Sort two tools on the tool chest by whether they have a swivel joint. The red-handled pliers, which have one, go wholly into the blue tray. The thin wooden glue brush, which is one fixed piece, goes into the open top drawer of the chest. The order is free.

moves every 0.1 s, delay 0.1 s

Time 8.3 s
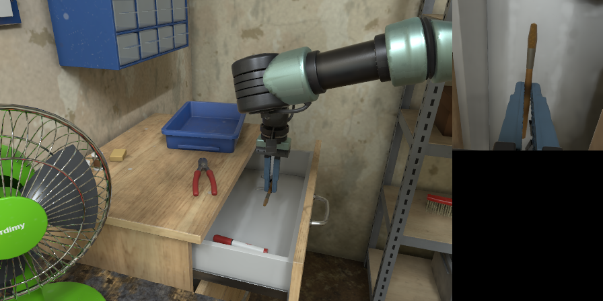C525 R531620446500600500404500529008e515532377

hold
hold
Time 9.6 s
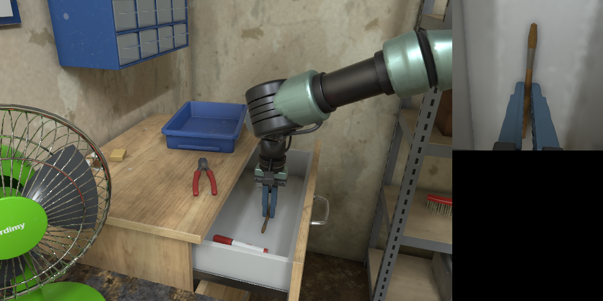C525 R531640446500600500404501529008e520542380

hold
R500500500500500500518
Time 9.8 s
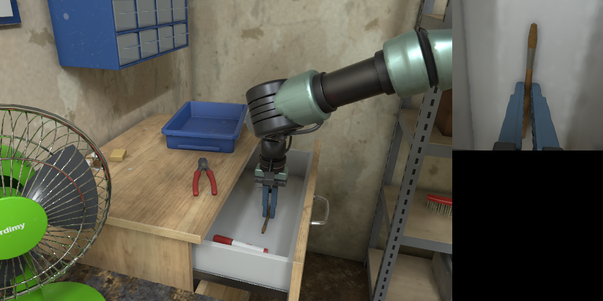C525 R531640446500600500404500529008e521542380

hold
hold
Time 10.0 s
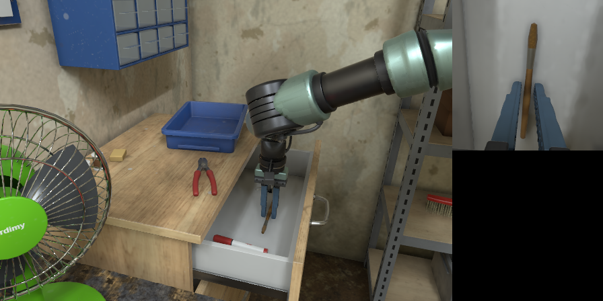C525 R531640446500600500404500529024e521542380

hold
R500498500
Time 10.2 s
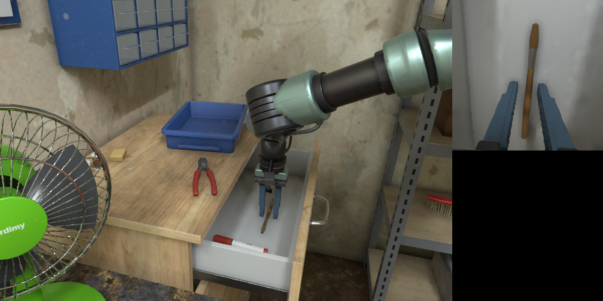C525 R531640446500600500404500529026e521542380

R500490500
R499479500
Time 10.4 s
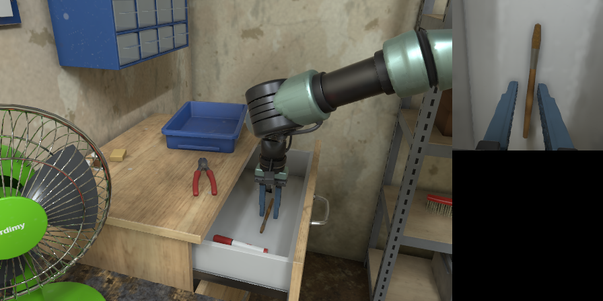C525 R531639446500600500404500529026e521542380

R499466500
R500455500e487477495
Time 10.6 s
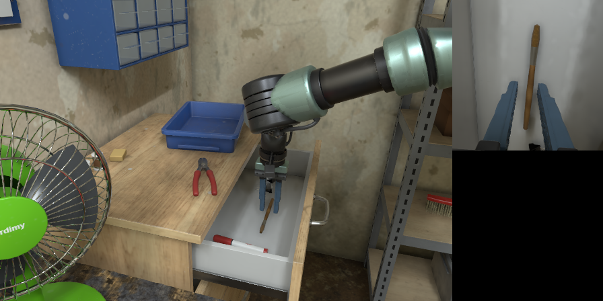C525 R531633446500600500404500529026e519540379

R501449500500500500500e487473496
R500448500e488472495
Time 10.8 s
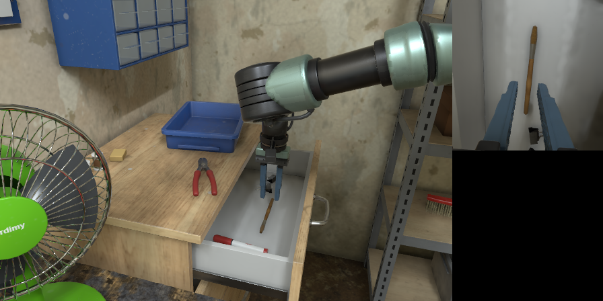C525 R531622446500600500404500529026e516535377

R500447500e490473495
R500447500e492473495
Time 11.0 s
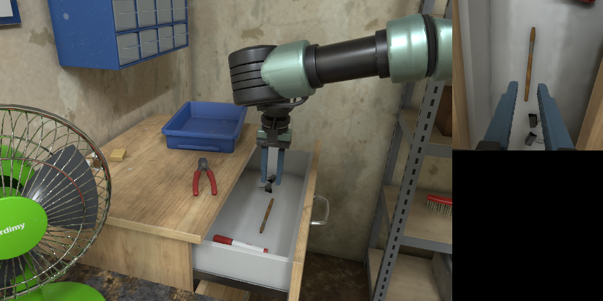C525 R531610446500600500404500529026e513529376

R499448500e494474497
R497449499500500500540e494474494
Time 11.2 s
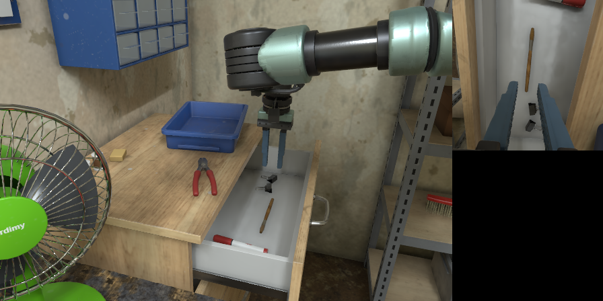C525 R531598446500600500404500529026e511523375

R487457496504497499540
R474467492509493499540
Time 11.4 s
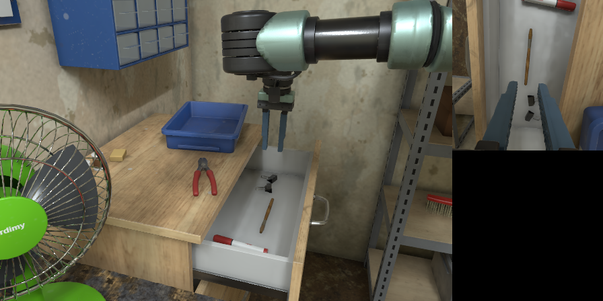C525 R530587446500600502404499529035e510517374

R465482488512490498538
R461495486514490498500
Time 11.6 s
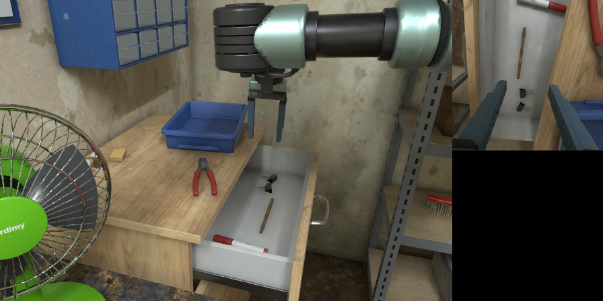C525 R523581444500600510403498522063e507514366

R460500486515490499500e497510450
R459502487514489499500
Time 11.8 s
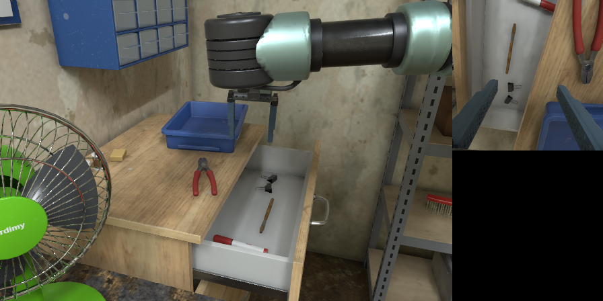C525 R514581440501598521401498514080e506516355

R459509486514489498500
R460516486514489498500
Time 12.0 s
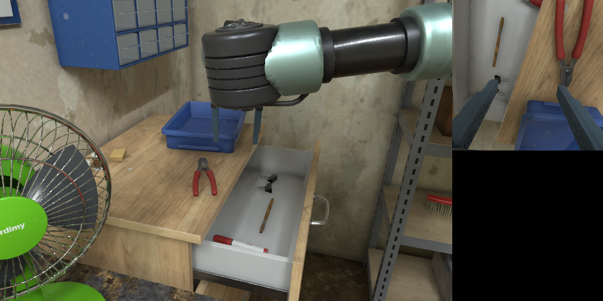C525 R505581437499595531400498505080e506519344

R464524488512491499500
R471530490510493500500e512526477
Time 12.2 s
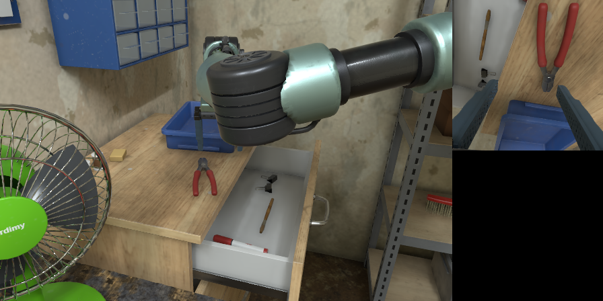C525 R496586434498591541400499497080e508525335

R480525493507494500500e509518485
R488517496504496500500e506512492
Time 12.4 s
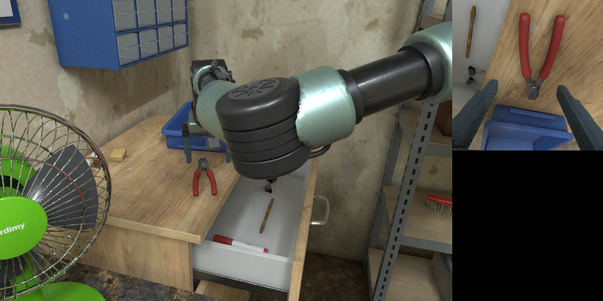C525 R490593432496587548400500491080e512532329

R495509498e503506497
R499502500501500500500e501501499
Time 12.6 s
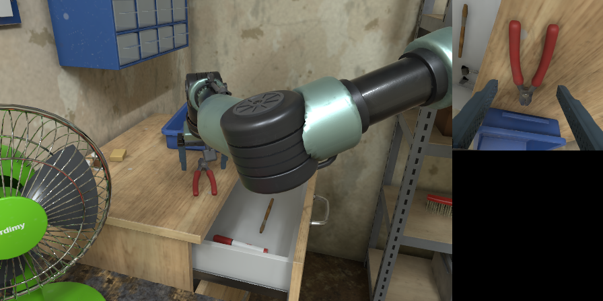C525 R488596431495587549401500490080e512533328

R500500500
hold
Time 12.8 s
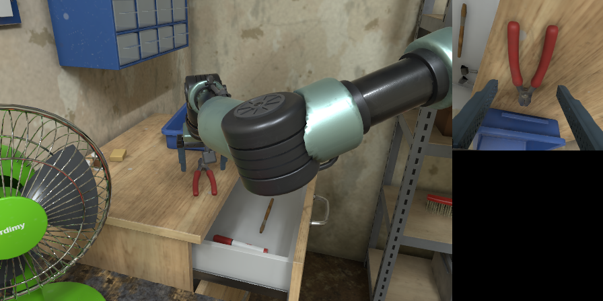C525 R488596431495586550400500490080e513534328

R500501501
R500506504
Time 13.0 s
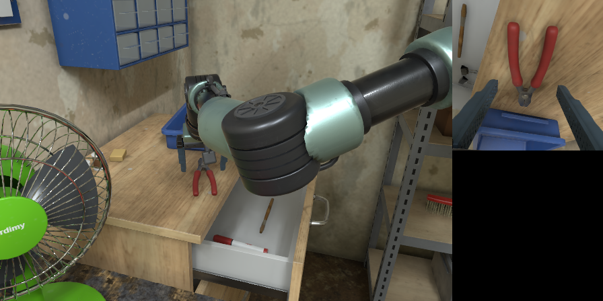C525 R488596431495586550400500490080e513534328

R500512507
R500513509
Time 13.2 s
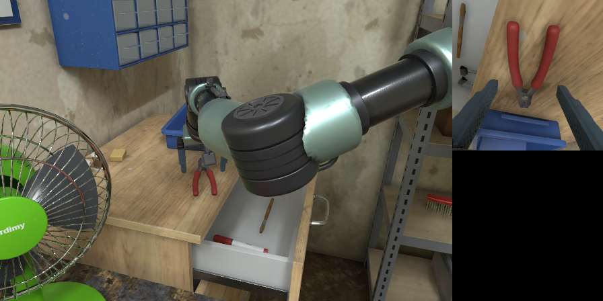C525 R488598433495587550400500490080e513534328

R500511508500499500460
R500507504500499500460
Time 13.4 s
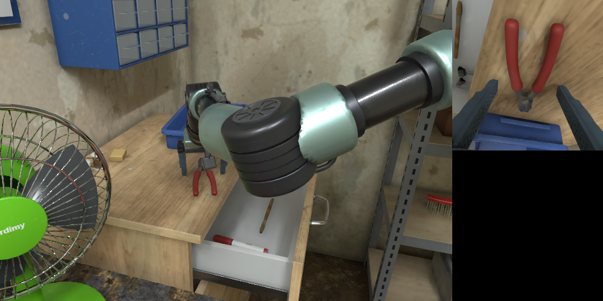C525 R488600435495586550401500490080e513536331

R500503501500500500460
R500501500500500500460
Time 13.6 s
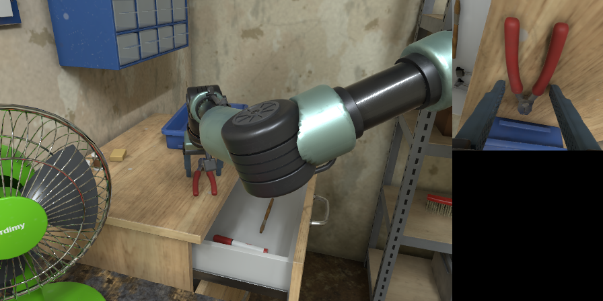C525 R488602435495586550401500489053e513537332

R500501500500500500460
R500501500500500500490
R500501500500500500490
R500501500500500500490
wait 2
R500492500
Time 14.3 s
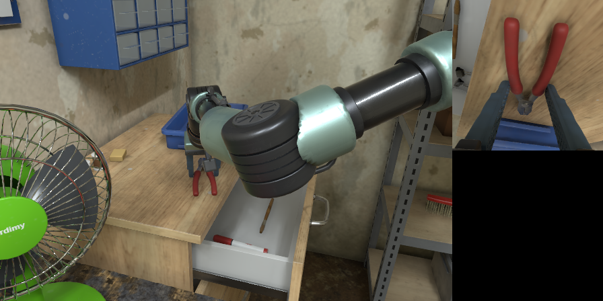C525 R488602435495586550401500489048e513537332

R500481500
R500467501
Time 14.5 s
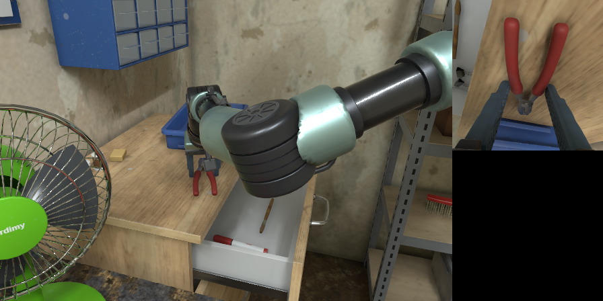C525 R488601435495587550401500489048e513537332

R500458504e492477501
R502460516500501500500
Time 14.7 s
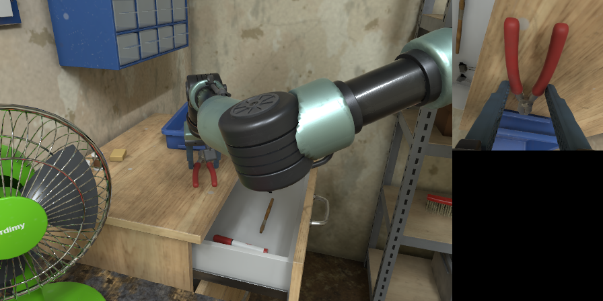C525 R488594435495587550401500489048e512534331

R504468530
R505481541500501500500
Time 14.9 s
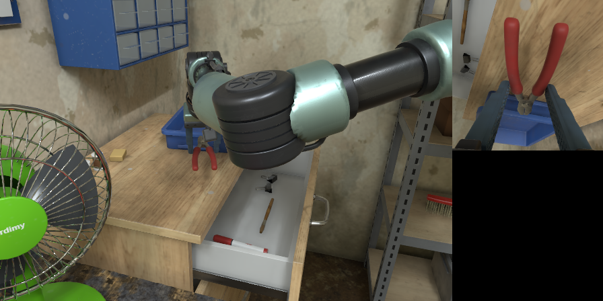C525 R489585438495587550401500490048e509528333

R506493547
R506498549e498494547
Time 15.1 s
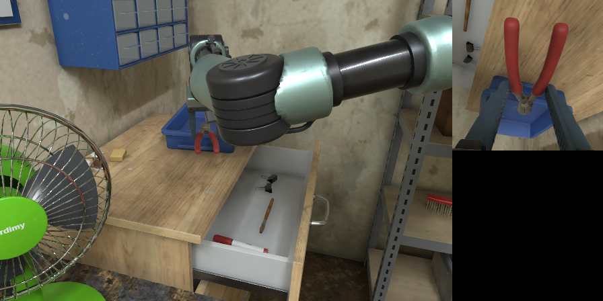C525 R490580447496587550400500491048e508526342

R506499549500501500500e502494547
R505500549e506495549
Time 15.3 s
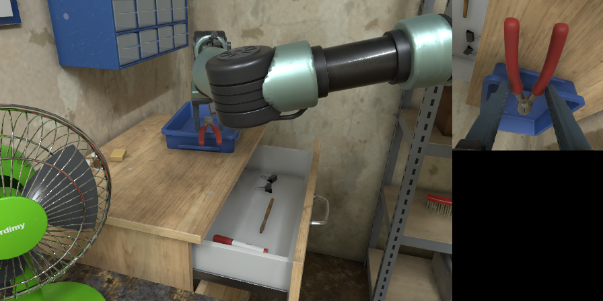C525 R491580458496587549400500491048e507525353

R506500549501501501500e510497548
R506499549501501501500e514495549
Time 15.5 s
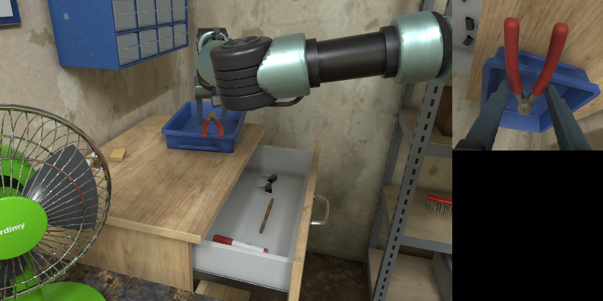C525 R492580469497587549400501492048e508524364

R505500548
R504499546500501501500
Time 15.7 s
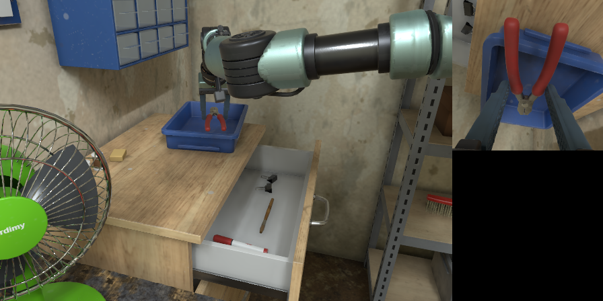C525 R494580480497587550400500493048e511523375

R504500541
R503500530
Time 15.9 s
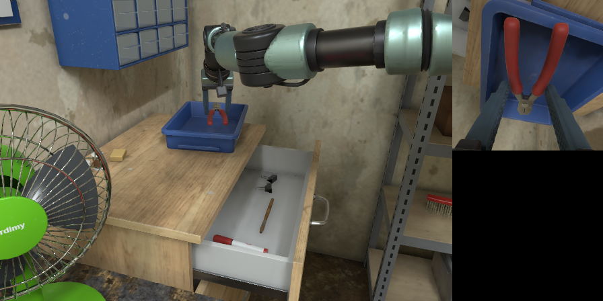C525 R495580491497587549400500494048e517522387

R501500519501500500500
R499499508
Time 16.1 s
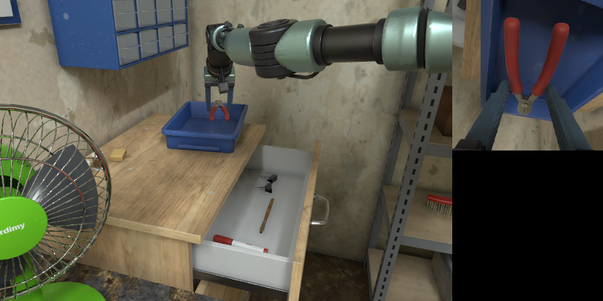C525 R496580498497587549400500494048e523521396

hold
R500499500
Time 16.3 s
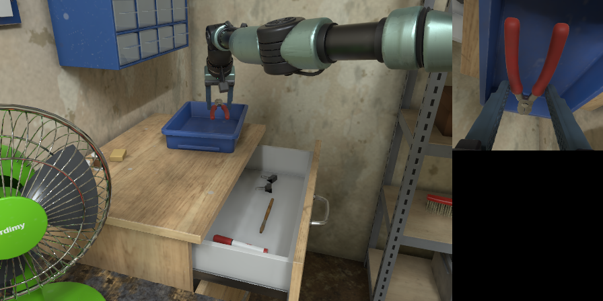C525 R496580500498587550400501494048e525521399

hold
R500500500
R500504500e500503500
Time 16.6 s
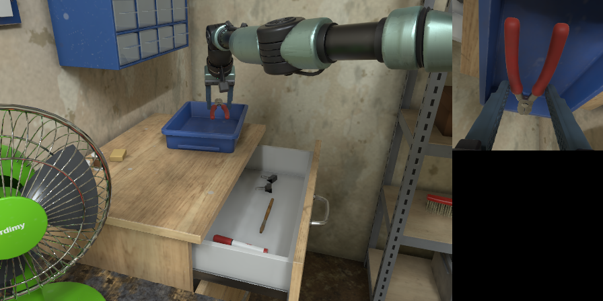C525 R496580501497587550400500494048e525521399

R500511500e499510500
R500518500e499519500
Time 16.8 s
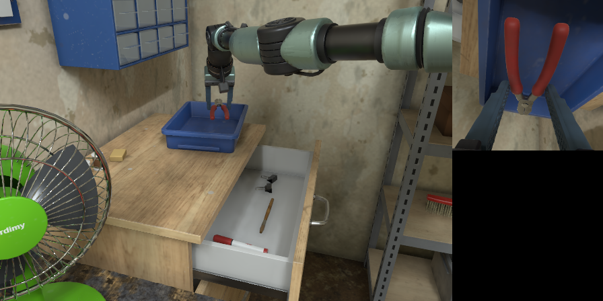C525 R496581501497587550400500494048e525521399

R500524499e500524500
R500526499e501523500
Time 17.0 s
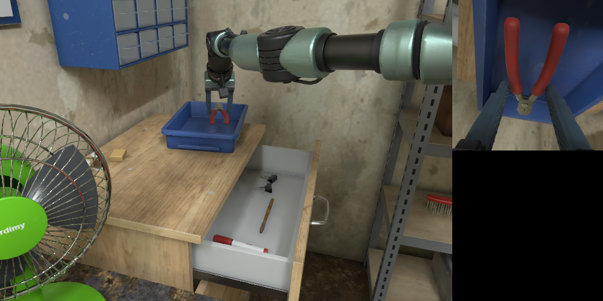C525 R496585501497587550400500494048e525525399

R500521500e501519500
R500517500e500517500
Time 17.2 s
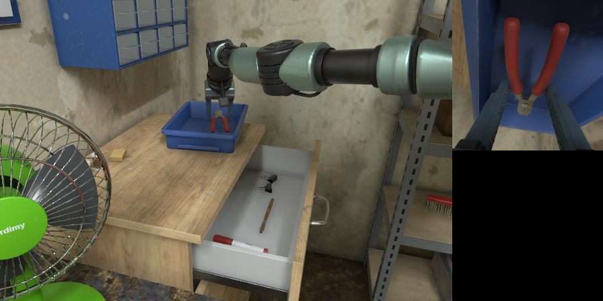C525 R496591500497587550400500494048e526531399

R500515500e499516500
R499516500e499518500
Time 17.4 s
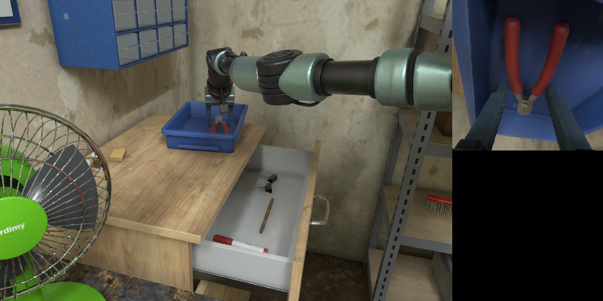C525 R496595500497587550400500494048e526535399

R499514500e499518499
R500507500e499511499
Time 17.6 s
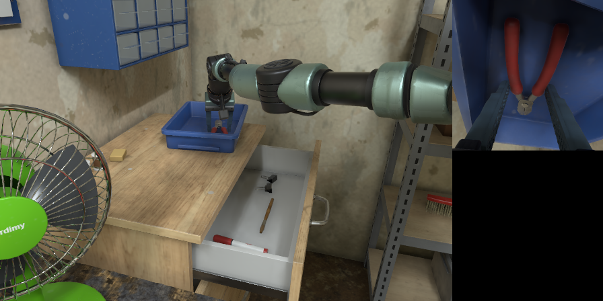C525 R496599500497587550400500494048e526539399

hold
hold
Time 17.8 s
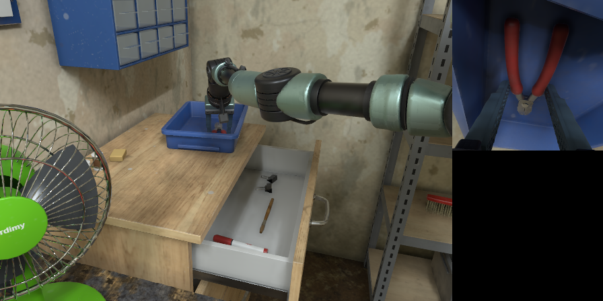C525 R496600501497586550400500494048e525541399

hold
hold
